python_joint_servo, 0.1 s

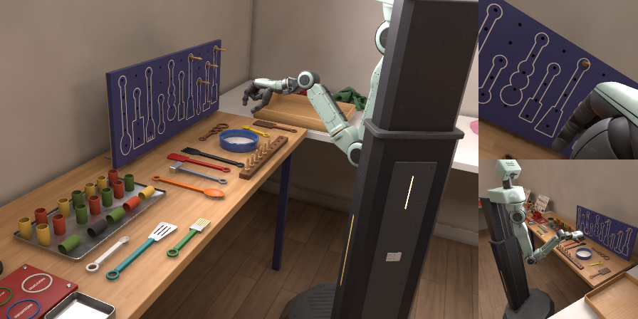R joints -38 0 131 18 -67 -6, 432 399 188, 20 47 -86, 57 66 49, 13, tips 19 34 149, 21 78 150, 8 53 89, -13 48 80. Torso joints 638. Base. Camera -1281 648 744, 90 -11 -42, -10 -99 5
arm.servo_j([-0.669, 0.008, 2.288, 0.322, -1.172, -0.109])
arm.gripper.move(0.013)
arm.move_thumb(0.019, 0.034, 0.149)
arm.move_index(0.021, 0.078, 0.150)
arm.move_middle(0.008, 0.053, 0.089)
arm.move_ring(-0.013, 0.048, 0.080)
torso.move(0.638)
base.move(0.000, 0.000, 0.000)

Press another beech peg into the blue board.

arm.servo_j([-0.684, 0.025, 2.341, 0.268, -1.473, -0.149])
arm.gripper.move(0.012)
arm.move_index(0.020, 0.079, 0.149)
arm.move_middle(0.008, 0.052, 0.089)
